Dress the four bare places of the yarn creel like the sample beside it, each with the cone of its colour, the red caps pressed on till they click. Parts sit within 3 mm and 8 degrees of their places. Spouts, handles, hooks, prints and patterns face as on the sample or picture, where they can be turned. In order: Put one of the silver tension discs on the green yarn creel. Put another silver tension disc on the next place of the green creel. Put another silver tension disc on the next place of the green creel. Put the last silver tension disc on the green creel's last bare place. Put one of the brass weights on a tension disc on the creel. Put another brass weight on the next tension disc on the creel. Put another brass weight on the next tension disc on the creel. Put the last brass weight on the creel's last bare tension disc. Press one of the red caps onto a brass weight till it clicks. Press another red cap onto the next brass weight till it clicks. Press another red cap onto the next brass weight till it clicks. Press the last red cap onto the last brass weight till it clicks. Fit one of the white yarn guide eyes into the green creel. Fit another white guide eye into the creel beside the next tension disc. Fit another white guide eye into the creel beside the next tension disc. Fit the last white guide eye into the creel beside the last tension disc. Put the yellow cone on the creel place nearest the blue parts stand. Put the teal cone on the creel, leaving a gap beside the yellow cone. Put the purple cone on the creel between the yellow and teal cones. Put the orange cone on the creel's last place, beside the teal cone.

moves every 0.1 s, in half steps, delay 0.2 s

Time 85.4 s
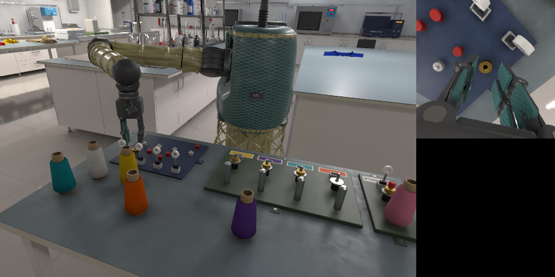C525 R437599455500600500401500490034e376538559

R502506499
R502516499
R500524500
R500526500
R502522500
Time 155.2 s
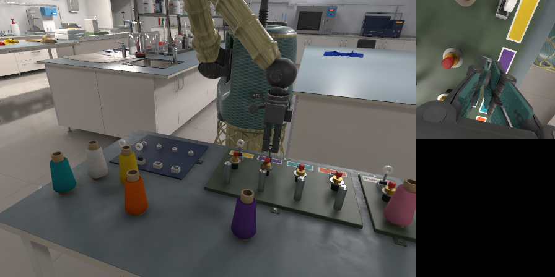C525 R553594436500600500533500594007e480456490

R500520502e512504493
Re508506492
hold
hold
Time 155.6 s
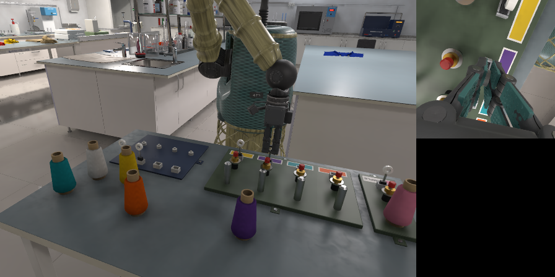C525 R553595436500600499533501594007e484454490

R498510501
R498502501502500500514
R498500501
hold
R502498500
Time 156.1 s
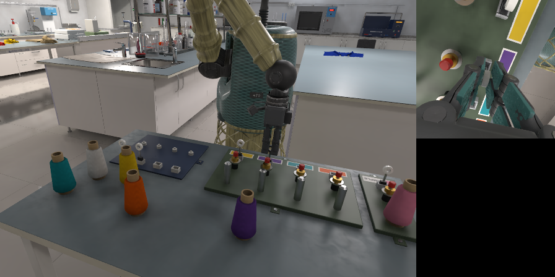C525 R553595437500600500533500594020e483454490

hold
hold
hold
R500488500
R500472500
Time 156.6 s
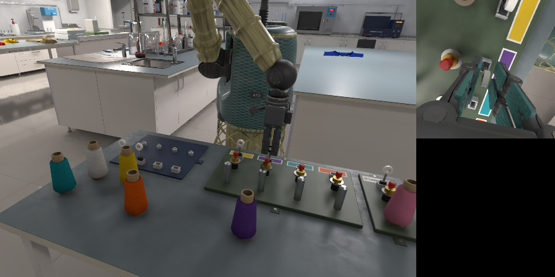C525 R553595437500600500533500594022e483454490

R498444501
R491424502
R471422501
R447436499
